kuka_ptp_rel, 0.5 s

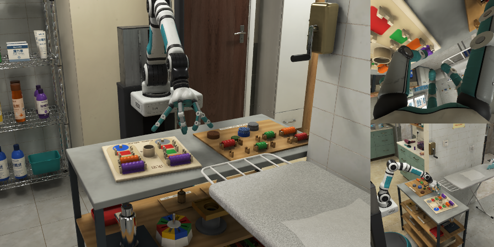R joints 11 14 109 0 23 -9, 671 -122 109, 54 -11 -83, 84 -1 54, 42, tips 0 -29 146, 113 -37 129, 17 24 147, -17 23 147, -113 -37 129. Torso joints 529. Base. Camera 1829 -682 598, -85 40 -34, 43 90 0

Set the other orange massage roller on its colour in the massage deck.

PTP_REL {A1 -11.42, A2 -3.70, A3 7.95, A4 -3.81, A5 -12.46, A6 13.95}
GRIP(41.9)
